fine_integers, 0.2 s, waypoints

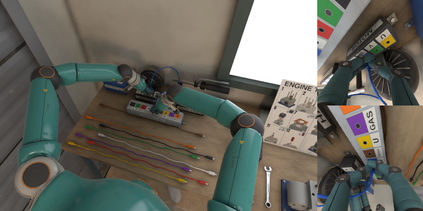R 583 100 871, 24 45 -86, -96 23 -15, 0, tips 0 -4 143, 12 1 144, -12 15 147. L 677 179 875, 47 -24 -85, 69 70 19, 0, tips 0 4 142, 12 -1 144, -12 -15 148. Base. Camera 5 -138 1685, 57 22 -79, 34 -94 -2
58320,10017,87058,-16749,20382,2717,0,0,-421,14256,1151,113,14385,-1152,1538,14668,67664,17882,87529,10424,23663,-380,0,0,439,14224,1152,-91,14382,-1151,-1480,14797,0,0,0

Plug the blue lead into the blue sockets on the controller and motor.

58303,9964,86407,-16786,20420,2701,27,0,1576,13060,1152,-1292,13585,-1152,-866,13567,67697,18036,86876,10414,23752,-312,0,0,-1558,12974,1151,1310,13582,-1152,1121,13597,-7,-1,1
